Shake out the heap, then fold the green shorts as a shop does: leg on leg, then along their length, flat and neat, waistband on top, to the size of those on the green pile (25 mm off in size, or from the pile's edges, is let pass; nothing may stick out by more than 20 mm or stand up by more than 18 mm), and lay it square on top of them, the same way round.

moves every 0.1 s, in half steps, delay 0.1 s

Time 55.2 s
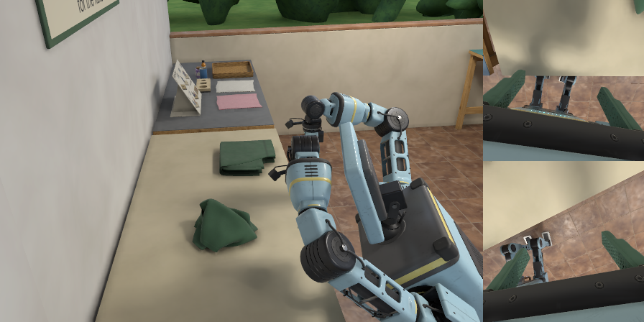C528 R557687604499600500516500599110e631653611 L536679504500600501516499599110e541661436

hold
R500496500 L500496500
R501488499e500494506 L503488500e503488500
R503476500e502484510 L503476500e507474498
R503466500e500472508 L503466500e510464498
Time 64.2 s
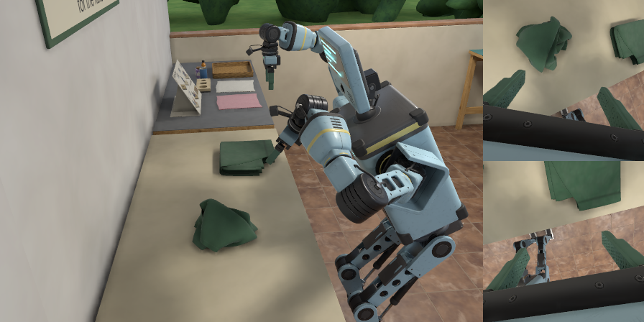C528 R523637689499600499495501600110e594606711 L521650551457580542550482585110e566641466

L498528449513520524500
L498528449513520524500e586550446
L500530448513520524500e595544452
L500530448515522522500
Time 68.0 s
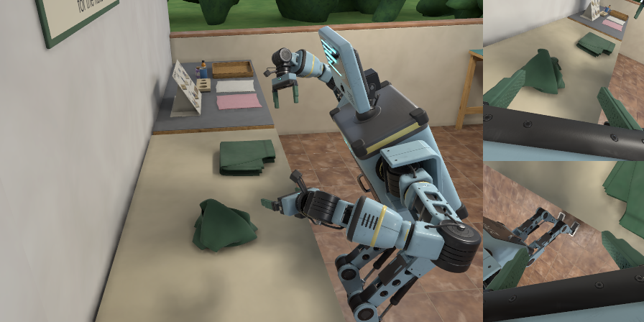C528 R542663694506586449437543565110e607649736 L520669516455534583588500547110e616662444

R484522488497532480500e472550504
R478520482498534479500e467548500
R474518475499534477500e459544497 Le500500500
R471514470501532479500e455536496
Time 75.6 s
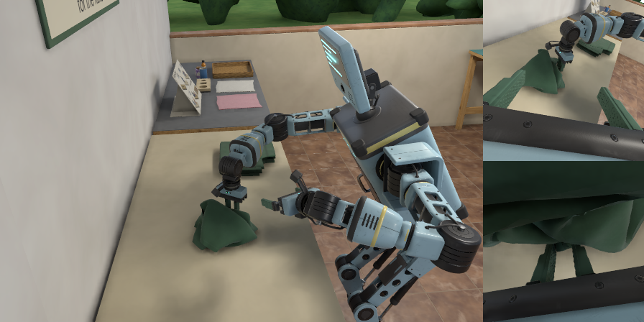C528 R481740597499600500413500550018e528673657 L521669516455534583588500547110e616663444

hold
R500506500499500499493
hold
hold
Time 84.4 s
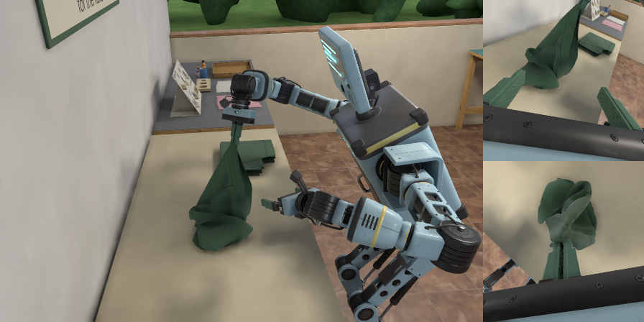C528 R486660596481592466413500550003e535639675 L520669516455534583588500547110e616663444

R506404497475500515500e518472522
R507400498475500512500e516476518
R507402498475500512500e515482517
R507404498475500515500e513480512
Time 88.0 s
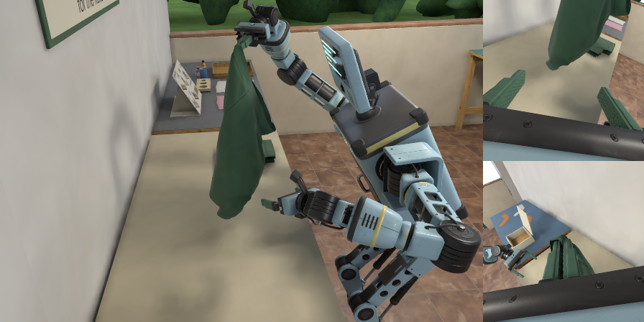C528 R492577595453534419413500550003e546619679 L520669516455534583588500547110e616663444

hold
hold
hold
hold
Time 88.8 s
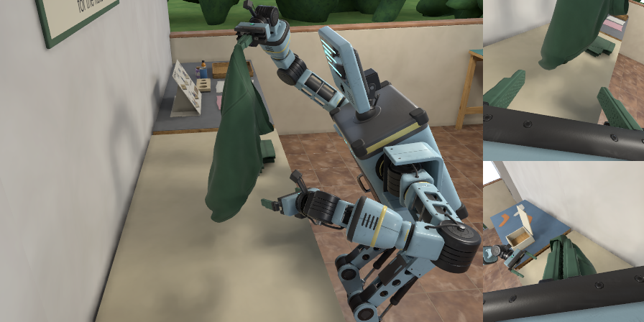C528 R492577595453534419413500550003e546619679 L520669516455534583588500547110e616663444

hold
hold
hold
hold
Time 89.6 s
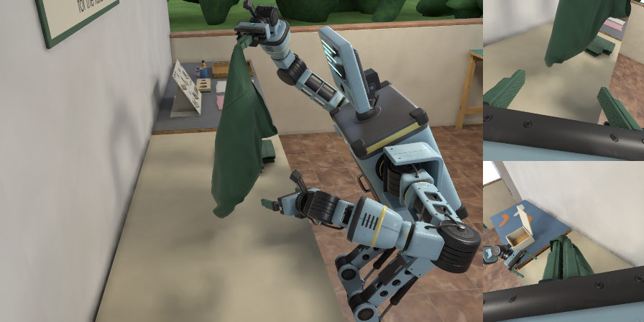C528 R492577595453534419413500550003e546619679 L520669516455534583588500547110e616663444

hold
hold
hold
hold
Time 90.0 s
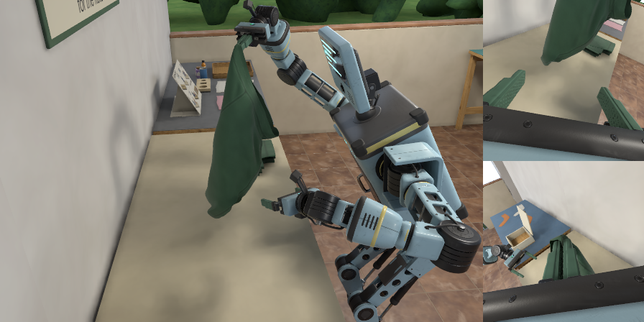C528 R492577595453534419413500550003e546619679 L520669516455534583588500547110e616663444

hold
hold
hold
hold
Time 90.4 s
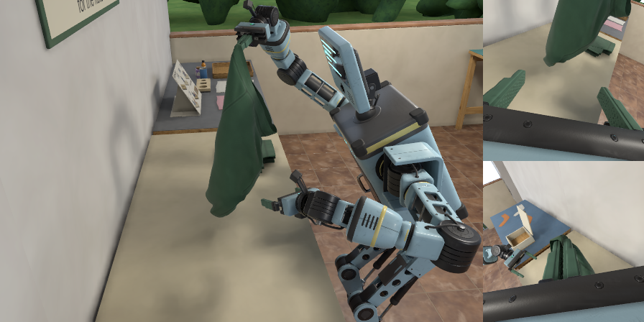C528 R492577595453534419413500550003e546619679 L520669516455534583588500547110e616663444

hold
hold
hold
hold
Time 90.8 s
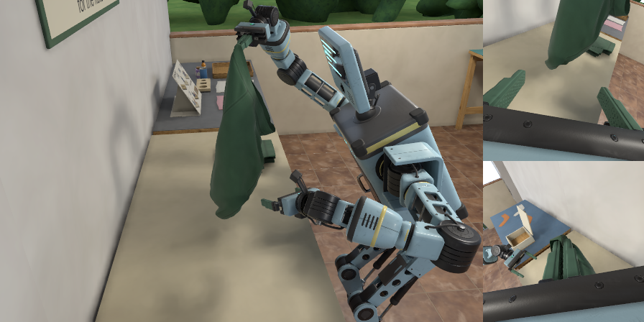C528 R492577595453534419413500550003e546619679 L520669516455534583588500547110e616663444

hold
hold
hold
hold
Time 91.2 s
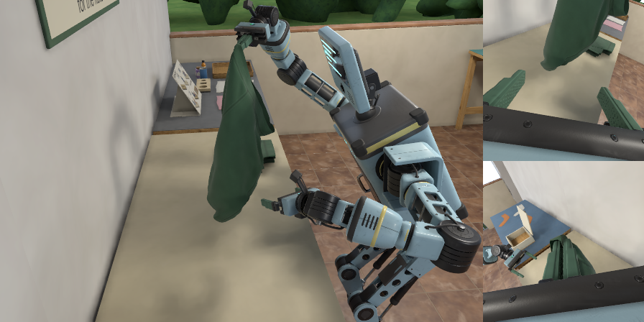C528 R492577595453534419413500550003e546619679 L520669516455534583588500547110e616663444

hold
hold
hold
hold
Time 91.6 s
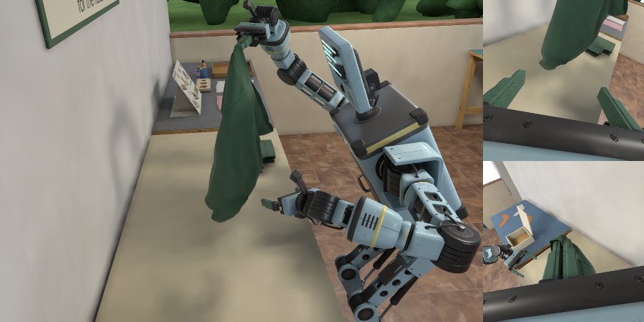C528 R492577595453534419413500550003e546619679 L520669516455534583588500547110e616663444

hold
hold
hold
hold
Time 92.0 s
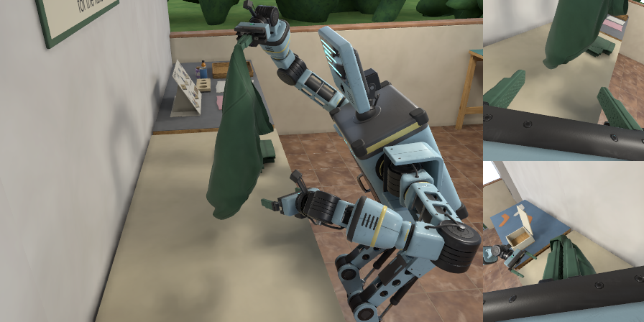C528 R492577595453534419413500550003e546619679 L520669516455534583588500547110e616663444

hold
hold
hold
hold
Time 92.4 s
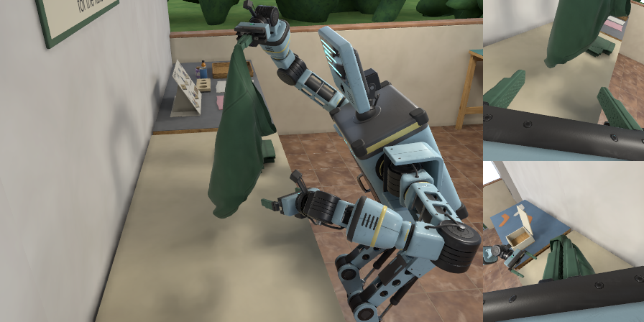C528 R492577595453534419413500550003e546619679 L520669516455534583588500547110e616663444

hold
hold
hold
hold
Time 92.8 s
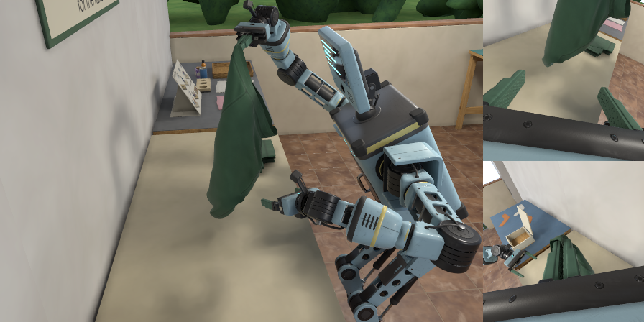C528 R492577595453534419413500550003e546619679 L520669516455534583588500547110e616663444

hold
hold
hold
hold
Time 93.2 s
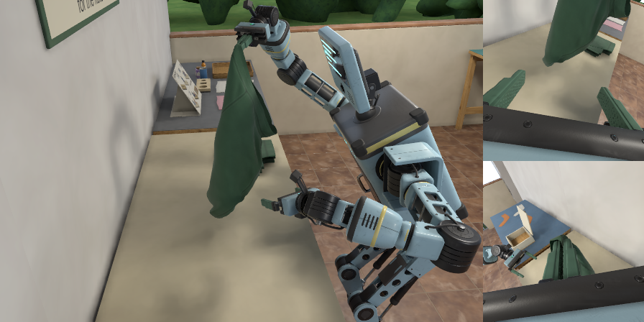C528 R492577595453534419413500550003e546619679 L520669516455534583588500547110e616663444

hold
hold
hold
hold
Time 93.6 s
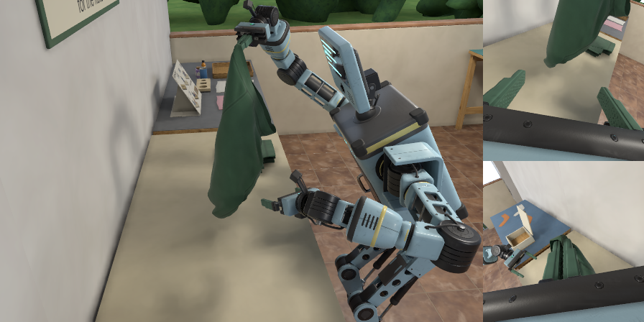C528 R492577595453534419413500550003e546619679 L520669516455534583588500547110e616663444

hold
hold
hold
hold
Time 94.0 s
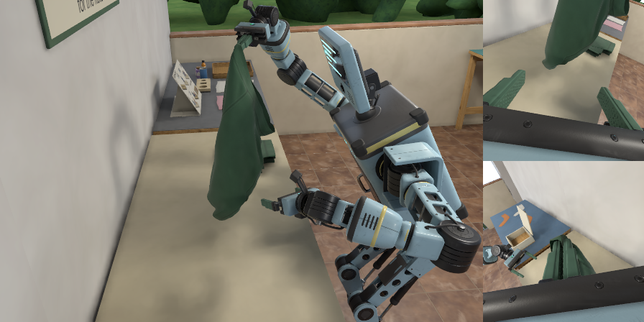C528 R492577595453534419413500550003e546619679 L520669516455534583588500547110e616663444

hold
hold
hold
hold
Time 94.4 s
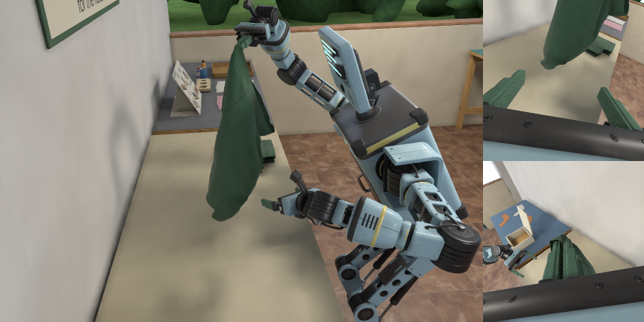C528 R492577595453534419413500550003e546619679 L520669516455534583588500547110e616663444

hold
hold
hold
hold
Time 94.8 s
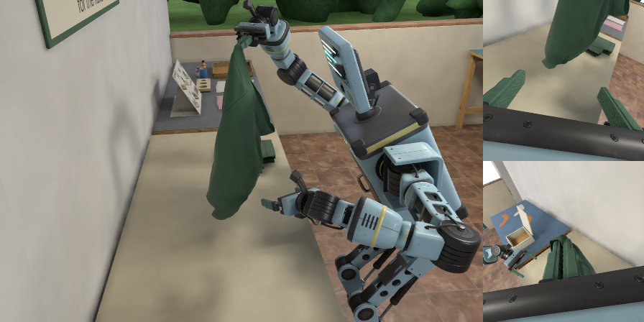C528 R492577595453534419413500550003e546619679 L520669516455534583588500547110e616663444

hold
hold
hold
hold
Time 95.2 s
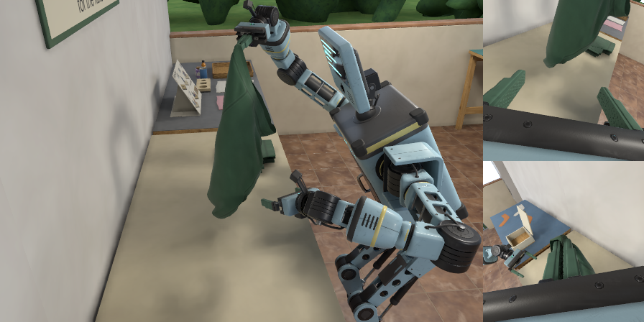C528 R492577595453534419413500550003e546619679 L520669516455534583588500547110e616663444

hold
hold
hold
hold
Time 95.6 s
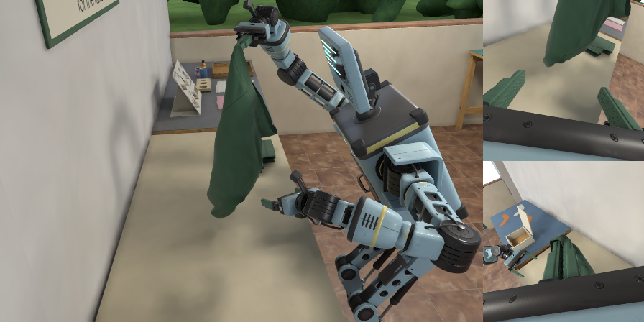C528 R492577595453534419413500550003e546619679 L520669516455534583588500547110e616663444

hold
L499500504
R493500504500502500500 L498496523500494500500
R483500509500506500500 L497492541501490501495
R479502511499510501500 L499490551501490501500
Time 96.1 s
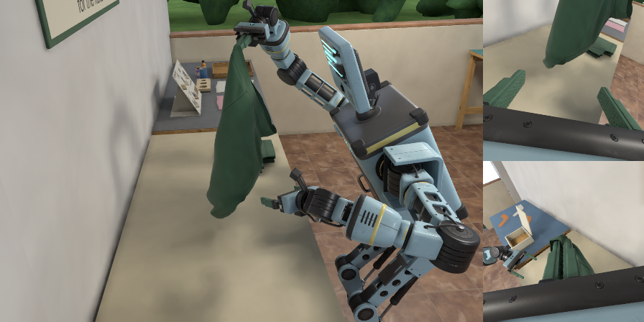C528 R491577596452535419414500551003e546619679 L520669520453534581587500550109e616663444

R480502509499510501500 L496490551501488501500
R479502511500508500500 L496488551501488501500
R481502512500508500500 L499490551501490501496
R480502509500510500500 L497490550501490501500
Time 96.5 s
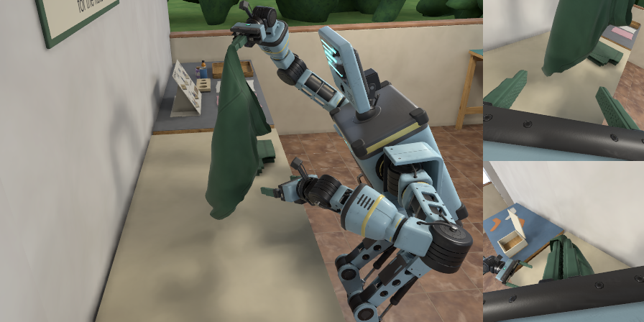C528 R486578598447534422417500556003e546619679 L519666531446533577582500557101e611663445

R480502509499510501500 L497488550501488501497
R482502510499510501500 L499488551501488501500
R481502512500510500500 L497490550501488501500
R481500512500508500500 L496490551503488503500
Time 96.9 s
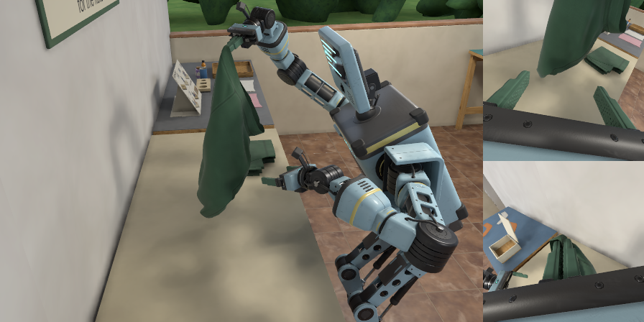C528 R482579600441534427422500563003e546619679 L519664542439532573577500564098e603663446

R480502509500508500500 L496490551503488503495
R480504509499510501500 L497490550501488501500
R480502509499510501500 L496490548501488501500
R481500512500510500500 L494488547501490501500
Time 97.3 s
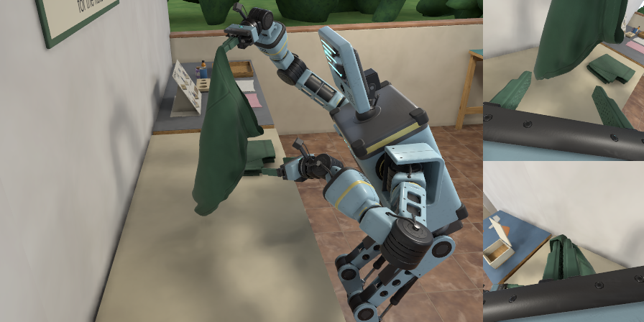C528 R477579602436534431427500568003e546619679 L518662555432530567570501571093e587663450

R482500510500508500500e506494500 L495490534501494501500
R490502505
L501500501500498500497
L501500499500498500497
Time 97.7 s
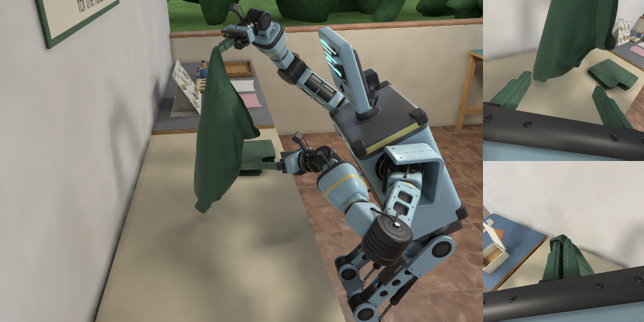C528 R474580604434534434429500571003e546618679 L517661559430529565568501573093e580664453

hold
R499498501
hold
hold
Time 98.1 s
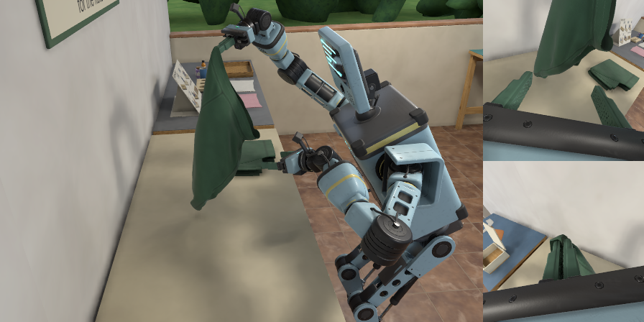C528 R474580604434534434429500571003e546618679 L517661559429529564567501574090e580664453

hold
hold
hold
hold
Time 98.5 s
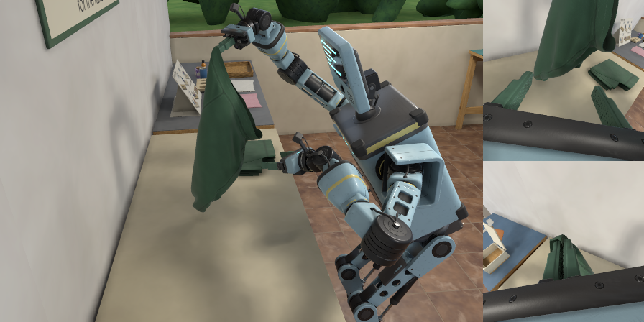C528 R474580604434534434429500571003e546618678 L517661559429529564567501574090e580664453

hold
hold
hold
hold
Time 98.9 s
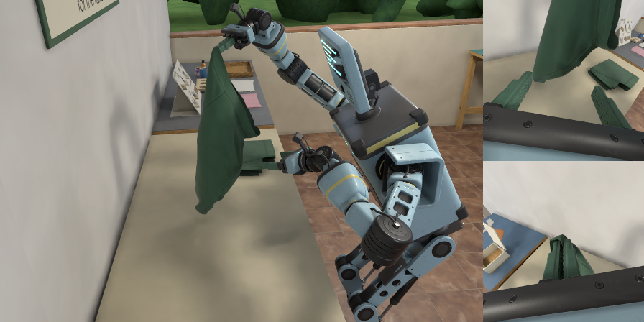C528 R474580604434534434429500571003e546618678 L517661559429529564567501574090e580664453

hold
hold
hold
hold
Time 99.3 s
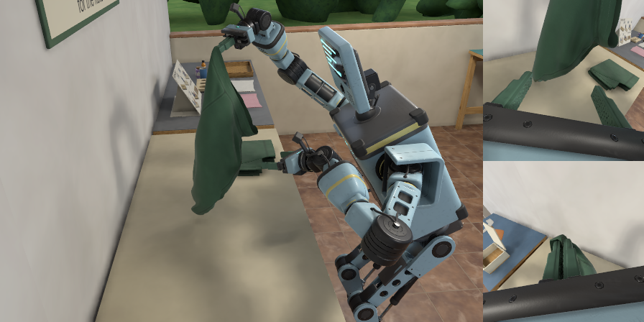C528 R474580604434534434429500571003e546618678 L517661559429529564567501574090e580664453

hold
hold
hold
hold
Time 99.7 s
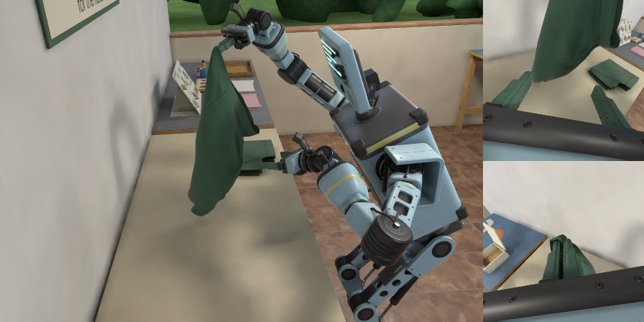C528 R474580604434534434429500571003e546618678 L517661559429529564567501574090e580664453

hold
hold
hold
hold
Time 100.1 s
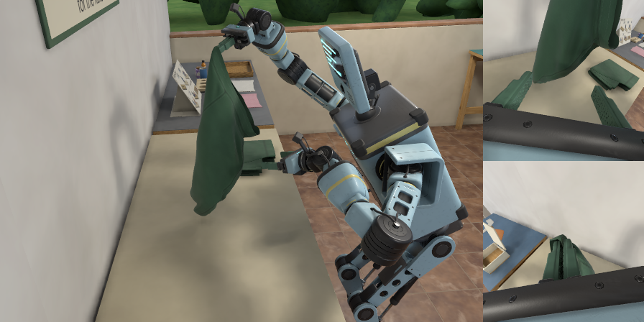C528 R474580604434534434429500571003e546618678 L517661559429529564567501574090e580664453

hold
hold
hold
hold
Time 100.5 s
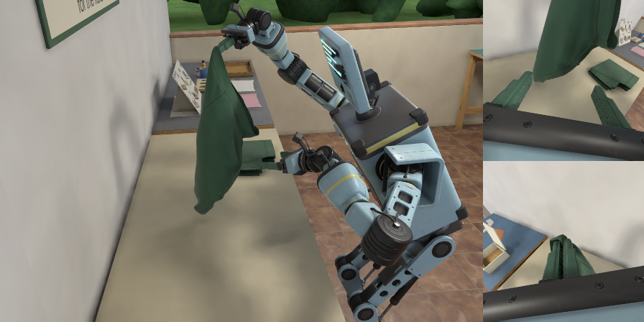C528 R474580604434534434429500571003e546618678 L517661559429529564567501574090e580664453

hold
hold
hold
hold
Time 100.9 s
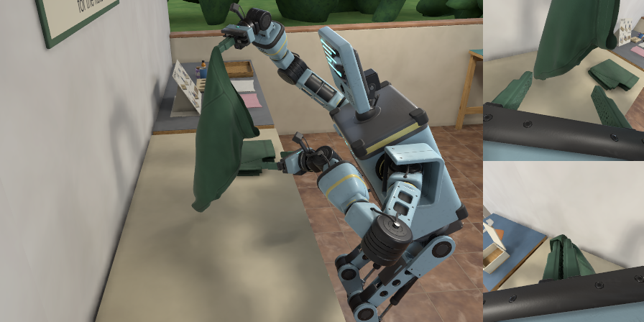C528 R474580604434534434429500571003e546618678 L517661559429529564567501574090e580664453

hold
hold
hold
hold
